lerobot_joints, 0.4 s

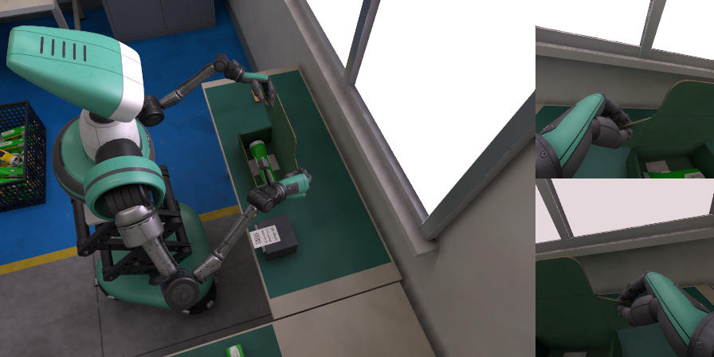R joints 15 47 -14 119 36 -42 68, 556 -177 196, 38 66 -65, 92 -33 20, 0, tips 15 40 124, 24 52 125, 6 54 124, -10 40 64, -21 39 57. L joints 22 13 2 109 44 -69 29, 572 143 196, 17 -73 -66, -98 -14 -10, 1, tips 15 -37 125, 21 -52 126, 4 -53 125, -13 -54 121, -28 -53 109. Torso joints 243. Base. Camera 180 -801 1323, 21 48 -85, 94 -34 4
{"right_j1.pos": 14.7, "right_j2.pos": 46.6, "right_j3.pos": -13.6, "right_j4.pos": 119.4, "right_j5.pos": 35.8, "right_j6.pos": -42.0, "right_j7.pos": 68.1, "right_grip.pos": 0, "right_thumb_x.pos": 15.2, "right_thumb_y.pos": 40.1, "right_thumb_z.pos": 123.7, "right_index_x.pos": 23.9, "right_index_y.pos": 52.4, "right_index_z.pos": 125.4, "right_middle_x.pos": 6.2, "right_middle_y.pos": 53.5, "right_middle_z.pos": 124.4, "right_ring_x.pos": -9.8, "right_ring_y.pos": 40.1, "right_ring_z.pos": 63.6, "right_little_x.pos": -21.0, "right_little_y.pos": 39.4, "right_little_z.pos": 57.4, "left_j1.pos": 21.8, "left_j2.pos": 12.9, "left_j3.pos": 2.1, "left_j4.pos": 109.4, "left_j5.pos": 44.3, "left_j6.pos": -68.5, "left_j7.pos": 29.4, "left_grip.pos": 1, "left_thumb_x.pos": 14.8, "left_thumb_y.pos": -37.2, "left_thumb_z.pos": 124.5, "left_index_x.pos": 21.3, "left_index_y.pos": -52.4, "left_index_z.pos": 125.6, "left_middle_x.pos": 4.2, "left_middle_y.pos": -53.4, "left_middle_z.pos": 125.1, "left_ring_x.pos": -12.6, "left_ring_y.pos": -53.7, "left_ring_z.pos": 121.3, "left_little_x.pos": -28.1, "left_little_y.pos": -53.4, "left_little_z.pos": 109.4, "t1.pos": 243.4, "forward.pos": 0.0, "left.pos": 0.0, "turn_left.pos": 0.0}

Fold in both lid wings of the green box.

{"right_j1.pos": 6.0, "right_j2.pos": 29.2, "right_j3.pos": -11.8, "right_j4.pos": 127.4, "right_j5.pos": 0.4, "right_j6.pos": -50.4, "right_j7.pos": 81.2, "right_grip.pos": 0, "right_thumb_x.pos": 18.3, "right_thumb_y.pos": 61.9, "right_thumb_z.pos": 113.6, "right_index_x.pos": 19.9, "right_index_y.pos": 37.4, "right_index_z.pos": 119.4, "right_middle_x.pos": 5.2, "right_middle_y.pos": 41.5, "right_middle_z.pos": 118.4, "right_ring_x.pos": -9.7, "right_ring_y.pos": 40.0, "right_ring_z.pos": 59.2, "right_little_x.pos": -20.0, "right_little_y.pos": 39.4, "right_little_z.pos": 55.4, "left_j1.pos": 13.7, "left_j2.pos": 11.7, "left_j3.pos": -1.6, "left_j4.pos": 119.6, "left_j5.pos": 26.5, "left_j6.pos": -61.4, "left_j7.pos": 44.8, "left_grip.pos": 0, "left_thumb_x.pos": 17.7, "left_thumb_y.pos": -65.4, "left_thumb_z.pos": 112.6, "left_index_x.pos": 20.2, "left_index_y.pos": -41.9, "left_index_z.pos": 119.9, "left_middle_x.pos": 4.1, "left_middle_y.pos": -44.5, "left_middle_z.pos": 121.3, "left_ring_x.pos": -11.7, "left_ring_y.pos": -49.1, "left_ring_z.pos": 119.8, "left_little_x.pos": -26.3, "left_little_y.pos": -50.1, "left_little_z.pos": 108.7, "t1.pos": 243.7, "forward.pos": 0.0, "left.pos": 0.1, "turn_left.pos": 0.0}
